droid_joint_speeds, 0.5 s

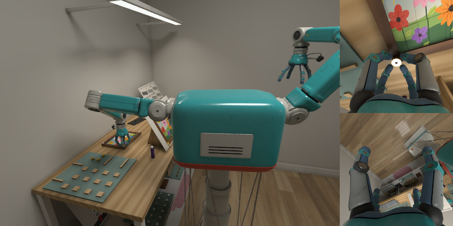R joints 18 146 1 107 -31 93 105, 279 -395 465, 0 0 -100, 0 100 0, 126, tips 0 -73 123, 72 0 123, 0 72 123, -72 0 123. L joints -16 100 -18 102 -86 55 21, 266 601 39, -1 1 -100, 96 27 -1, 27, tips 0 20 123, 20 0 123, 0 -20 123, -20 0 123. Torso joints 520. Base. Camera -747 111 654, 93 15 -35, 14 -99 -4

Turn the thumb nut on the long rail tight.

[0.00, 0.00, 0.00, 0.00, 0.00, 0.00, 0.00, 0.00, 0.000, 0.000, 0.000, 0.000, 0.000, 0.000, 0.000, 0.000, 0.000, 0.000, 0.000, 0.000, 0.03, 0.03, -0.06, 0.01, 0.01, -0.04, 2.18, 0.79, 0.000, 0.000, 0.000, 0.000, 0.000, 0.000, 0.000, 0.000, 0.000, 0.000, 0.000, 0.000, 0.000, 0.000, 0.000, 0.000]
